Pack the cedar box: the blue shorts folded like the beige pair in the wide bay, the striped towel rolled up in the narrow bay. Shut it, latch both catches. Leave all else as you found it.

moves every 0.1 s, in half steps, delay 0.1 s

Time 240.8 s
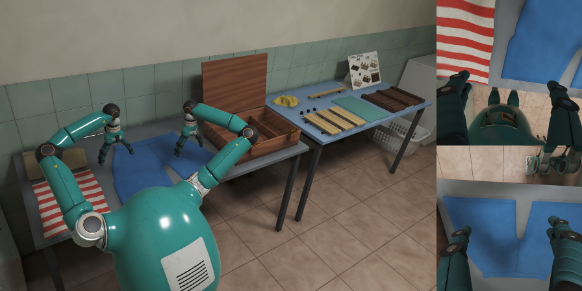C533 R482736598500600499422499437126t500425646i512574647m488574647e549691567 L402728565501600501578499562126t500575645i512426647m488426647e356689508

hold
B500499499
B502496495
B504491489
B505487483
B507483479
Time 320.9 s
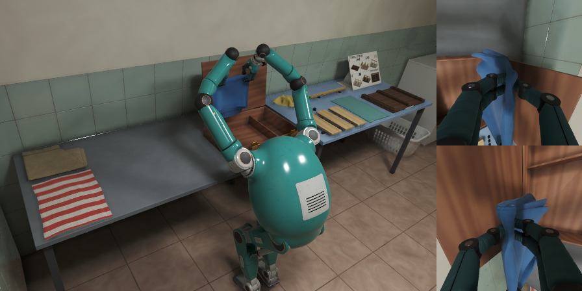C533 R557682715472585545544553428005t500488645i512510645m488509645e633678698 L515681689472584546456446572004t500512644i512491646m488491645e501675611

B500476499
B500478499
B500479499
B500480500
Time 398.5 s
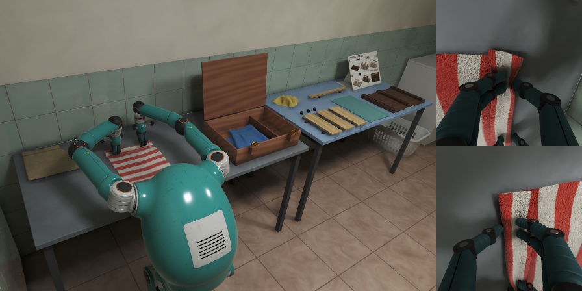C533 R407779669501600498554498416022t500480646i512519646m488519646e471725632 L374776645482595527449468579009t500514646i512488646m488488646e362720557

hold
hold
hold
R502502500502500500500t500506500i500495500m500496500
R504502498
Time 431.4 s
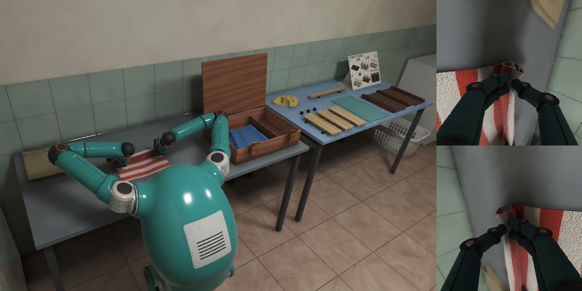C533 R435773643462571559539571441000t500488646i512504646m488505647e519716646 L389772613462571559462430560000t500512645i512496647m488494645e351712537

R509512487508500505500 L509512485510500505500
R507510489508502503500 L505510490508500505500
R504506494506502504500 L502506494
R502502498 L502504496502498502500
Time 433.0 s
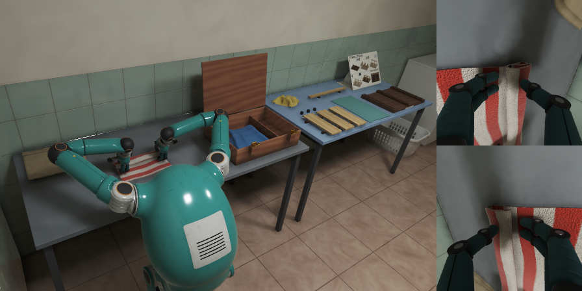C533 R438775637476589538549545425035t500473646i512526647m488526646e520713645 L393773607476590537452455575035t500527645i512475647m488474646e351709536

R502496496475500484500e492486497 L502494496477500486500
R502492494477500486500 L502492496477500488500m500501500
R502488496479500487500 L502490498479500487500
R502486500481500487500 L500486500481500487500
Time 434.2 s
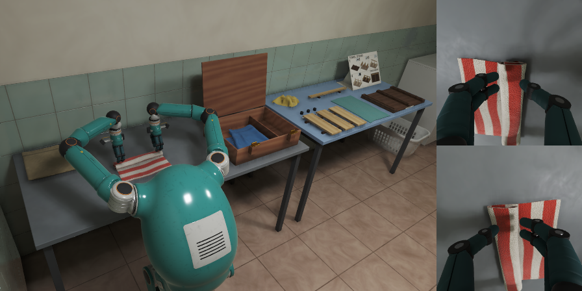C533 R433768646507599490554487417034t500474645i512526647m488525647e502714644 L387766616507599490446513583034t500526645i512475646m488475646e359712551

R482508527485500491500 L482508529485500491500
R491506517 L491506517492500497500
R498502506498500498500
L500500498
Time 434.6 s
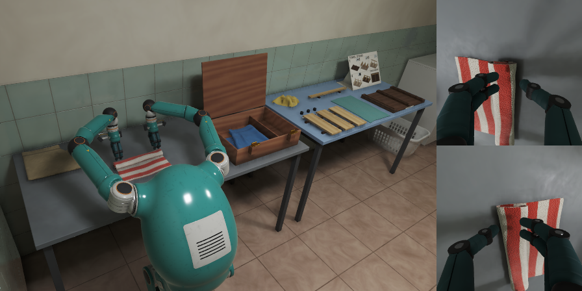C533 R430769649512598482553479418034t500474645i512526647m488525647e496716643 L385767620511598482447521582034t500526645i512475646m488475646e363714556

L498500498500500500500
L498500500
hold
R498502500 L502502500m500499500
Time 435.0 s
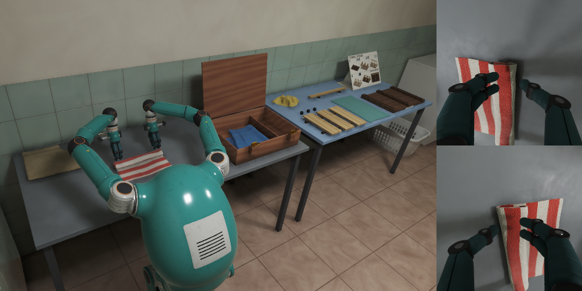C533 R430769649512598483553479418034t500474645i512526647m488525647e496716643 L385767619511598482447521582034t500526645i512475646m488475646e363714556

R492510501498500498500t500504499i500497499m500497499 L506510498498498498500t500497500i500503500m500502500
R488520501494500496500t500502500i500498500m500498500 L508520495494498496500t500498500i500502500m500501500
R492526499494500496500t500503499i500497499m500497499 L506526498494500496500t500496499i500503499m500503499
R498528498t500499500i500501500m500501500e496510500 L504528498496500498500t500501500i500500501m500499500
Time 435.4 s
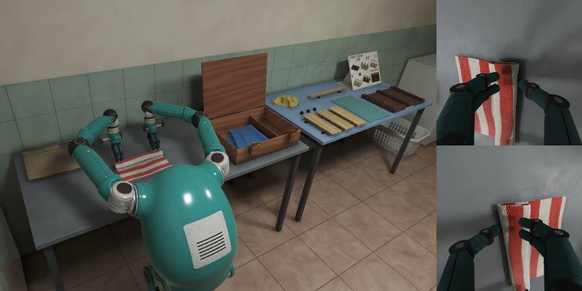C533 R429773649514597479553475419030t500476645i512524646m488523646e493719642 L386771619513597479447525581030t500524645i512477646m488476646e363716557

R502524498498500498500i500500501m500500501e496504500 L502526498498500498500t500501500i500500501m500500501
R502520500t500499501i500500501 L500522498498500498500i500500501
R500518502 L498518500
R500514500 L500512502
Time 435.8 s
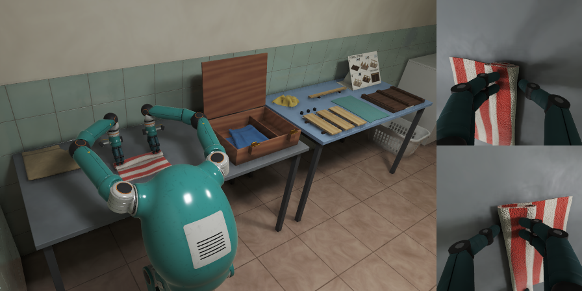C533 R429777649514597478552474419031t500475645i512524647m488524647e492720642 L386776618514596478447526581031t500525645i512477647m488476647e363719558

R500508500 L500508500
Li500500499
Rm500500499
Ri500500499 Lm500500499
Rt500505500i500495500m500495500 Lt500497501i500504500m500505500
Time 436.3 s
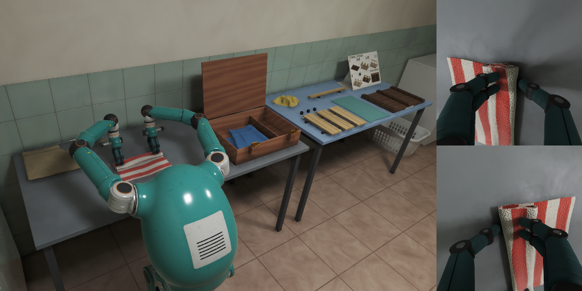C533 R429778649514597478552474419031t500476646i512524647m488524646e492721643 L386776618514596478447527581031t500525645i512476646m488477647e363719558

R500504498498500498500i500494500m500495500 L500504498t500496500m500505500
R502504498496500498500t500506500i500495500 L502504496498502498500t500496500
R504504498496500498500t500506500i500494500m500494500 L502504496t500495500i500505500m500505500
R504504496496500498500t500506500i500494500 L502504496498500498500t500495500m500505500
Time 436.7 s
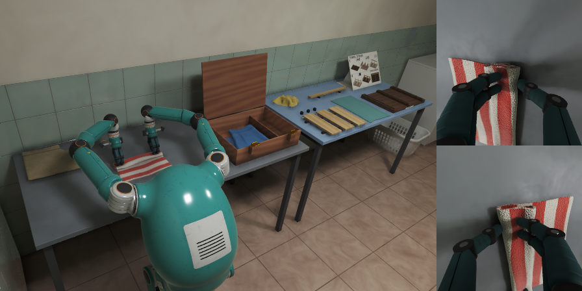C533 R429778648515596476552472420021t500482646i512520647m488520647e492721642 L387777618515596477448528581023t500521645i512480646m488481647e363720558

R504502496t500506500i500494500m500495500 L502502496i500504500m500505500
R504500496502500502500t500506500i500494500m500494500 L502502496500500502500t500495500i500505500m500505500
R504500494508500505500t500505500i500494500 L504500494508500505500t500495500m500505500
R504498494517500509500t500506500i500494500m500495500 L503498492517500511500t500495500i500505500m500505500
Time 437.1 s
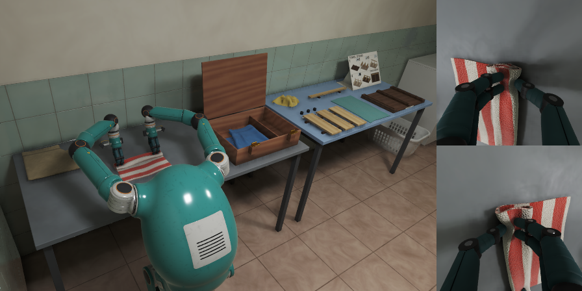C533 R430778647514596477553473419010t500488646i512514647m488515647e494721643 L387776617514597478448526581014t500516646i512484647m488485647e362719556

R504498494523500514500t500506499i500493499m500494499 L503498492523500514500t500495500i500505500m500505500
R504498496527500518500t500507499i500493499m500494499 L503500492525500516500t500494500i500505500m500505500
R504498496529500518500t500507499i500492499m500494500 L504500494527500518500t500493500i500505500m500506500e479476463
R504498496529500518500t500502499i500497499m500494500e542480503 L502500494529500520500t500498499i500506500m500506500
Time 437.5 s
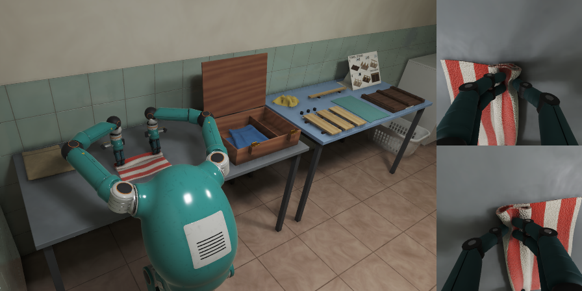C533 R431777646502600496554496416003t500491647i512512648m488511647e503717645 L388775616502600496446504584009t500513647i512487647m488488647e357714549

R504498496529500520500m500494500 L502498494531500518500i500506499m500507499
R504498498529502520500m500493499 L502498496531500518500t500498498i500507499m500502499
R504496498529502518500m500493499 L502498496529500518500i500507499
R502494496527500516500m500493499 L502494494527500516500
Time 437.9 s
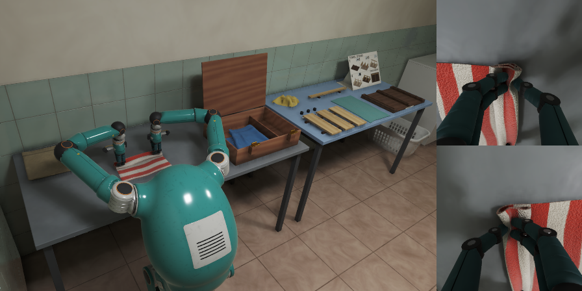C533 R431776646488598518553522418003t500489647i512511647m488507648e512714645 L388774615488598519447478582008t500515647i512491647m488490647e354711542

R502492496523500514500m500495499 L504492494523500514500i500507499
R504492496519500513500t500510496i500493498m500493497e518486497 L504492496519500511500i500507499
R502494498t500517492i500488495m500489494 L502496498510500505500i500507499
Rt500522489i500485493m500486492 Lt500490496i500507497m500506498
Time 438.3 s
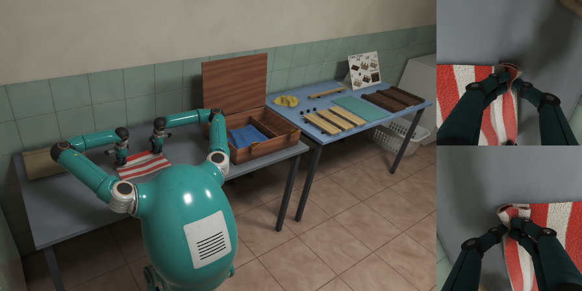C533 R431774645480593531550537422001t500489647i512509647m488505647e515712645 L389772614480593532450463578007t500516647i512494648m488490647e353709539

R500500500500500500500 Lt500483493i500511494m500511496
Rt500520490i500487494 Lt500478490i500515492m500515494
Lm500513494
hold
R502498500502500502500 L498498498502500504500
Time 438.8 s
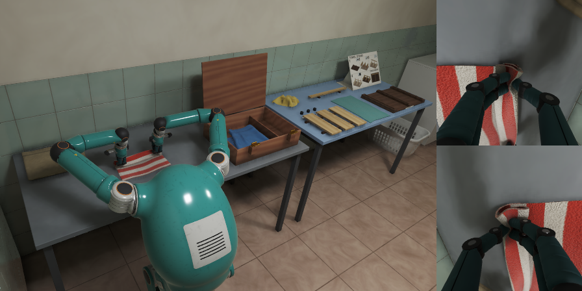C533 R431774645480593531550537422000t500491646i512507646m488506647e515712645 L389772614480593531450463578003t500513646i512494647m488493646e353709539

R504496498506500504500 L500494496506500506500
R508492495510500505500 L501490492508500505500
R510488495510500505500 L501488490508498505500e499484488
R510488495510500505500 L501488490509500507500
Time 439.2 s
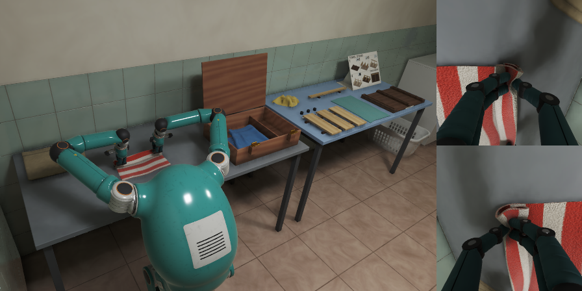C533 R432773644477590536549543424000t500491646i512507646m488506647e517711645 L389771613477591536451458576003t500513646i512494647m488493646e353707537

R510490493510500505500 L503488488511500507500
R511492489510500505500 L505492486510500505500
R511494487510502505500 L505494484510500505500
R513498487511502507500 L507496481509500507500
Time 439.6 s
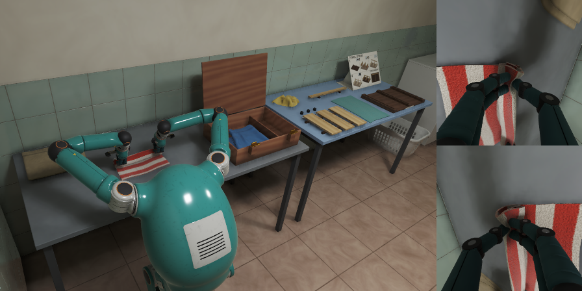C533 R434770642472586542547551428000t500491646i512507646m488506646e519710644 L390769611473586543454450573003t500514646i512494647m488493646e352706535

R513502487510500505500 L507502481509498507500
R515506487510500505500 L507506481509498507500
R513508485508502505500 L507508481509500507500
R513510485508502505500 L509510481510500505500
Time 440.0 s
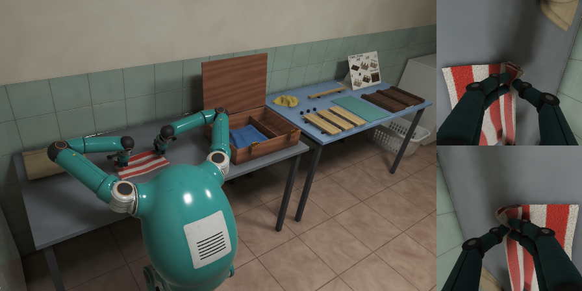C533 R437771639468581549545558432000t500491646i512507646m488506646e520710644 L392769607468582548456442569003t500514646i512494647m488493646e352706535

R513512485510500505500 L509512479510500505500
R513514485510500505500 L509512479509500507500
R513514485510502505500 L509514481509498507500
R511514487510502505500 L509514483510498505500
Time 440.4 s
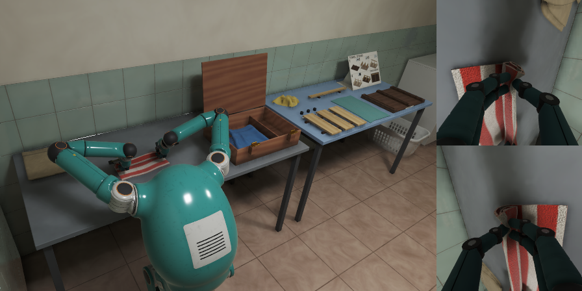C533 R439773635464576554542565436000t500491646i512507646m488506646e519712645 L394771604464576554459435564002t500514646i512495647m488493646e352708537

R509512487510502505500m500486494 L509512483510500505500e505504512
R507510489508500505500 L511512489508502505500e523466516
R506510494506500506500 L507510491506500506500e545420517
R506506498504500504500 L500504494e545422507
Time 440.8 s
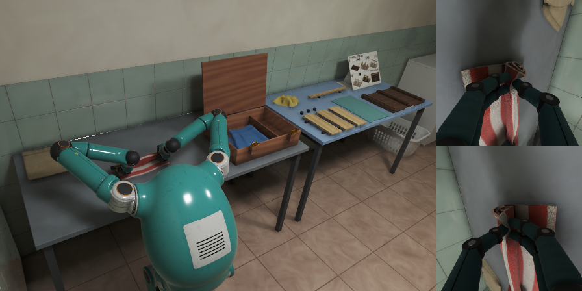C533 R440775633461571559539571441000t500491646i512506646m488505646e517715646 L397774601462570560462429559002t500514646i512495647m488494646e357700540

L496500496e522460498
hold
hold
R502502502500502498500 L500500498
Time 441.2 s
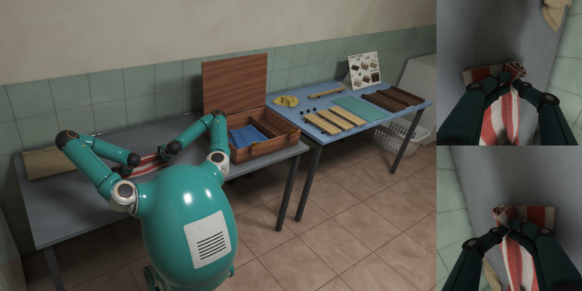C533 R441775632460569560538572442000t500491646i512506646m488505646e517715646 L396774601461569560463428558002t500514646i512495647m488494646e360695540

R502500498494502494500t500515492i500492496m500490495 L504498496494500496500t500483492i500511494m500508496
R504498496487504489500t500502496i500504499m500503499e502480496 L504498496487500491500t500496496i500497498m500496499
R506496496481502485500t500487499i500515501m500516501 L504498494479498487500t500509499i500484500m500485501
R506496494475502484500t500483500i500518501m500519501 L503498492475498484500t500513499i500481500m500482501
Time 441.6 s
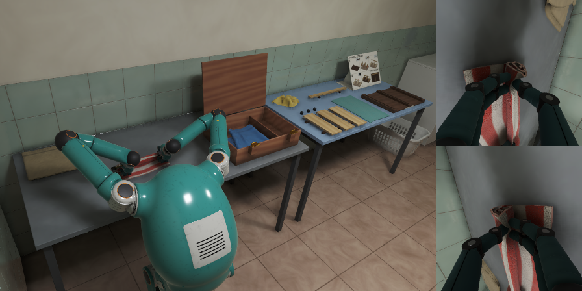C533 R441775631465575556541566437001t500490645i512508645m488507646e517712645 L397774600464575556459434563005t500514646i512492646m488491646e360694537

R506496494473502484500t500481501i500517501m500520501 L506496494473500482500t500515500i500481500m500483501
R503498492473500484500t500490500i500509500m500510500 L504496494473500484500t500508500i500490500m500491500e485512485
R504498494473500484500t500497500m500504500 L504496494475500484500i500496500m500497500
R502496494475500484500t500501500 L504496494477500484500t500499500
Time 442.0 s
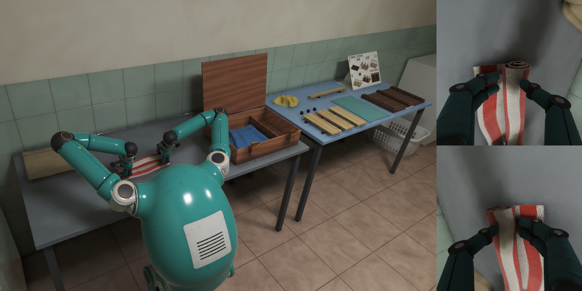C533 R443775629476588540547547425037t500472645i512526646m488526647e520710644 L398773598474588539452453574036t500527645i512474646m488474646e357695534

R502494494479500485500m500499500 L504494496479502485500i500501500
R502494496481498487500 L502494496479500487500
R502490498479500489500 L502492498481500489500
R502488498479500489500 L502488500481500489500
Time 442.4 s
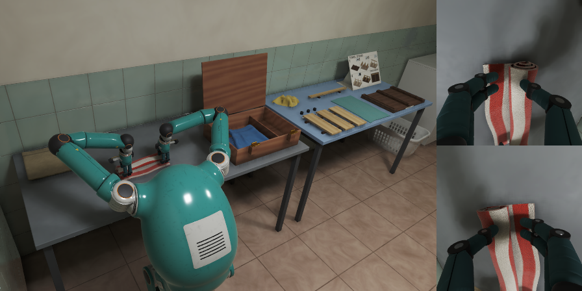C533 R443774628485596525552528419035t500473646i512526646m488526647e519709644 L399772597484596524448471580035t500527645i512474647m488474647e356696533

R500484500481500487500 L498484500479500487500
R498480504481500487500 L496480502481500487500
R493478511481500487500 L493480511481500487500
R489482519481500487500e478494498 L487482521479500487500
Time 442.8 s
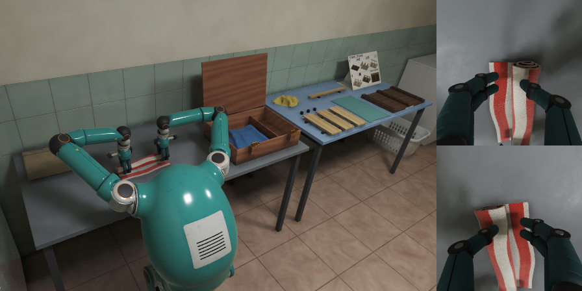C533 R443770628494599510553511416035t500473646i512526646m488526647e517709644 L399768597494599510446488583035t500526645i512474646m488474647e356696534

R482486529479500487500 L480486531479500487500
R477490540479502485500 L475490538479500487500
R475498542479500487500 L475496540479500487500
R477502540481500487500 L475502540479500489500
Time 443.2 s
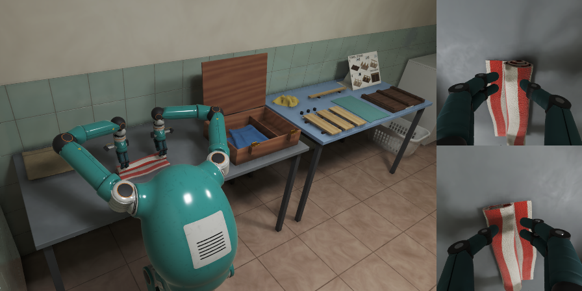C533 R439767635505600494553492416035t500473646i512526646m488526647e509711644 L395765603504600494446507584035t500526645i512474646m488474647e359700542

R480506533483500489500 L478506534481500489500
R484508527485500491500 L484508527485500491500
R491506515492500495500 L491506515
R496502504 L496502504
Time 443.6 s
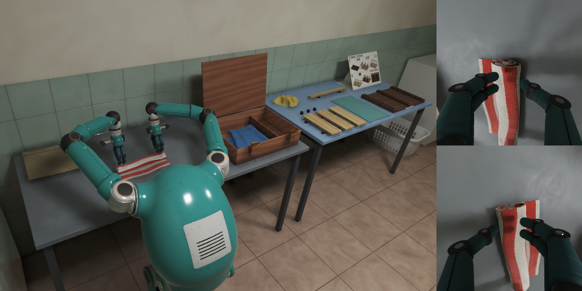C533 R435768641512597481552478418035t500473646i512526646m488526647e501714644 L391766610512597481447522582035t500526645i512474646m488474647e362704549

L500500500500498500500
hold
L500502500500500500500
R500502500 L500502500
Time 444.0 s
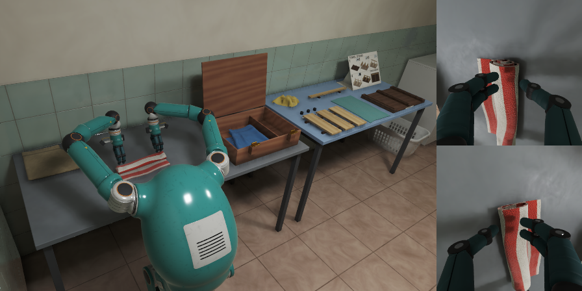C533 R435768641513597481552477418035t500473646i512526646m488526647e501714644 L391766610512597481447522582035t500526645i512474646m488474647e361705549

R496510500496500498500 L504510502496500498500e507500508
R492520503494500496500 L508522503494502496500
R494528500494500496500 L506528502494502496500
R500528498496500498500 L502528498496500498500
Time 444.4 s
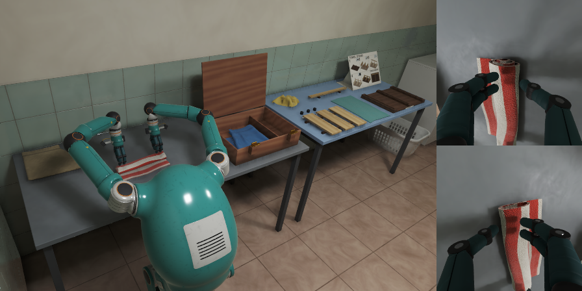C533 R434771642514597478552474419035t500473646i512526646m488526647e499717644 L392770610514597478448526581035t500526645i512474646m488474647e363706552

R502524498496500498500e498510502 L500526498496500498500
R500522500496500498500e496508500 L500524500
R498520500e496506500 L500520500498500498500
R500516500 L500514498
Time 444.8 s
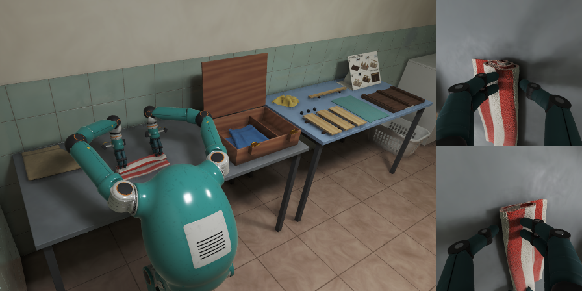C533 R434777641516596475551471419035t500473646i512526646m488526647e498719644 L392775610515596476448529581035t500526645i512475646m488474647e362709553

R500506500i500499500 L500506500
hold
hold
Ri500499501
Rt500504500i500496501m500496500 Lt500496500i500503500m500504500
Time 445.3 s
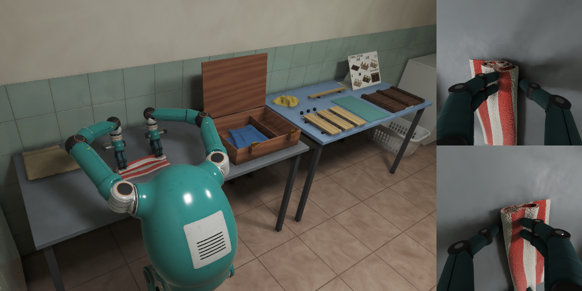C533 R434778641516596475551471419035t500473646i512526646m488525647e498719644 L392776610515596475448529581035t500526645i512475646m488474646e362710553

R500504500498498498500t500505500i500495500m500495500 L502504498500498498500i500504500m500505500
R502506498t500505500i500494500m500495500 L504504496498498498500t500496500i500504500
R502506496498500498500t500505500i500494500m500494500 L502504496496500498500t500496500i500504500m500505500
R504504496498500498500t500505500i500494500m500494500 L502504496496500498500t500496500i500504500m500505500
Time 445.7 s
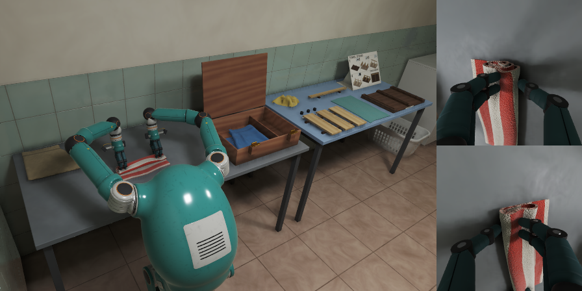C533 R434778640517595474552469420026t500479646i512522647m488522647e498719644 L393776609517595474448531580026t500522645i512479646m488478646e362710553

R504502496498500498500t500505500i500494500 L504504496498500498500t500496500
R504502496t500505500i500494500m500494500 L504502494t500496500i500503500m500505500
R504502496504500504500t500505500i500494500m500494500 L504502494506500502500t500496500i500503501m500505500
R504500496511500507500t500506500i500493500m500494500 L504500494511500507500t500495500i500503501
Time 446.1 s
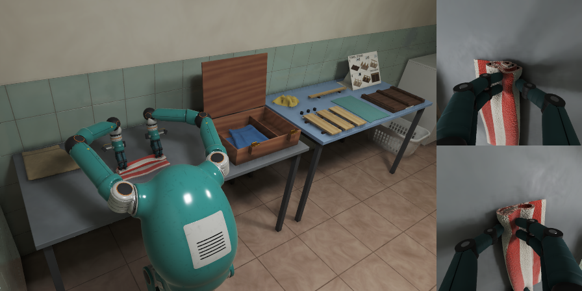C533 R435778639517595474552469420017t500483646i512517647m488517647e499719644 L393776608517595474449531580019t500518645i512482646m488483646e362710552

R504498494519500511500t500506499i500493499m500493499 L503498492517500513500t500495500i500503501m500505500
R506498494525500514500t500507499i500492499m500493499 L504498494525500516500t500495500i500504500m500505500
R506498496529500518500t500507499i500492499m500493499 L504498494529500518500t500494499i500505500m500505500
R504500498531500518500t500502499i500497499m500498499e540474499 L504500494529500518500t500493499i500505500m500505500
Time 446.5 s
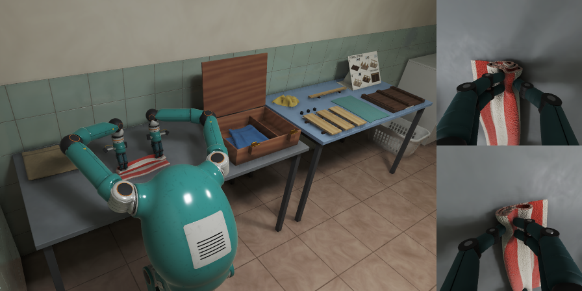C533 R436776638506599490554488417011t500486647i512514648m488514647e506716645 L394775607506599491446511583012t500515646i512485647m488486647e359704546

R504500498529500518500t500509497i500492497m500493498 L504500494529500518500i500505500m500506499
R504498498529500518500t500515493i500487495m500488496 L502500494529500518500t500498500i500505500m500506500e494472468
R504498498529500518500t500520491i500485494m500485495 L502498496529500518500t500499499i500506499m500507499
R504496498527500518500m500487495 L502496496527500516500i500506499m500507499
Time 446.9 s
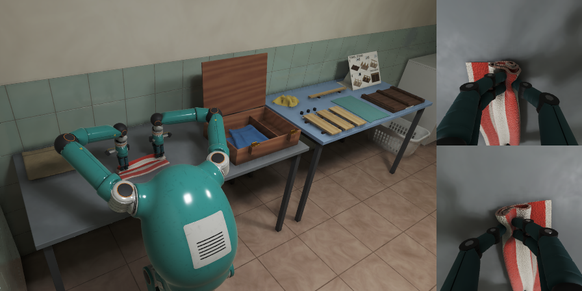C533 R436776638493599512554514417007t500487646i512511647m488511647e513711645 L395774606492599512446486583009t500515647i512489647m488489648e358699539

R504492496525500518500 L502494496525500516500i500506500m500508499
R502490496523500516500 L504492496523500514500i500505500m500507499
R502494498515500509500 L502494496515500509500i500506500m500507499
Li500507499m500508499
